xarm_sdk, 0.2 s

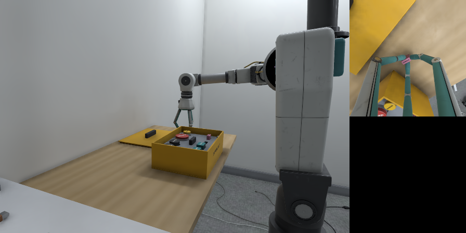R 491 -475 29, -1 0 -100, -95 -31 1, 14, tips 0 -14 200, 12 7 200, -12 6 200. Base. Camera 79 539 343, 42 -89 -19, -90 -43 2
arm.set_servo_cartesian([490.6, -475.1, 28.6, 179.7, 0.1, -72.1])
arm.set_gripper_position(68)
arm.move_thumb(0.0, -13.6, 199.7)
arm.move_index(11.7, 6.7, 199.9)
arm.move_middle(-11.5, 6.4, 200.1)
base.move(0.0, 0.0, 0.0)

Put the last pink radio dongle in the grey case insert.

arm.set_servo_cartesian([490.7, -475.1, 28.4, 179.6, 0.1, -72.1])
arm.set_gripper_position(0)
arm.move_thumb(0.0, -7.5, 197.1)
arm.move_index(3.9, 2.8, 196.5)
arm.move_middle(-3.6, 1.6, 196.5)
base.move(0.0, 0.1, 0.0)
